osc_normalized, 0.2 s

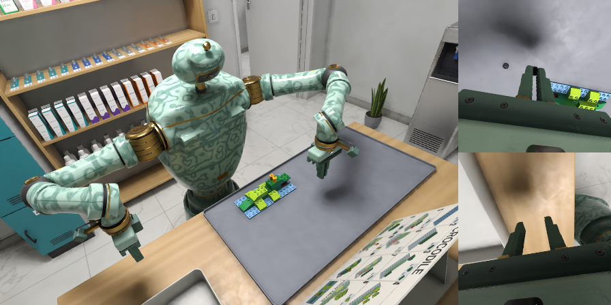R 359 -424 937, 0 0 -100, -100 7 0, 35. L 507 190 905, 1 0 -100, -8 -100 0, 8. Base. Camera 855 -390 1542, -66 42 -62, 61 78 -13

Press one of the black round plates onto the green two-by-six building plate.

[0.000, 0.000, 0.000, 0.000, 0.000, 0.000, 0.37, -0.248, -0.090, 0.017, 0.000, 0.000, 0.000, 1.00, 0.000, 0.000, 0.000]
